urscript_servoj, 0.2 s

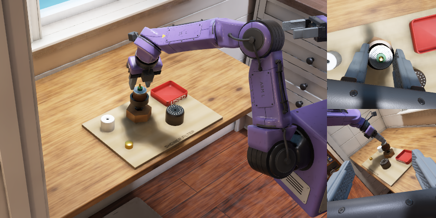R joints 151 77 47 129 -2 -29 141, 447 -104 289, 35 93 -10, 89 -36 -26, 94. L joints 154 -9 -28 97 57 -55 141, 576 360 137, 40 -6 -91, -16 -99 0, 40. Torso joints 626. Base. Camera -666 1014 1095, 69 -41 -60, -48 -88 5
servoj([2.6285, 1.3461, 0.8229, 2.2428, -0.0296, -0.5023, 2.4623]) # right
rq_move(0) # right
servoj([2.6860, -0.1516, -0.4848, 1.6969, 0.9979, -0.9678, 2.4687]) # left
rq_move(147) # left
set_torso([0.626])
set_base([0.000, 0.000, 0.0000])

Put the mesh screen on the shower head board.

servoj([2.6277, 1.3458, 0.8233, 2.2424, -0.0288, -0.5022, 2.4613]) # right
servoj([2.6802, -0.1499, -0.4798, 1.7061, 0.9999, -0.9493, 2.4550]) # left
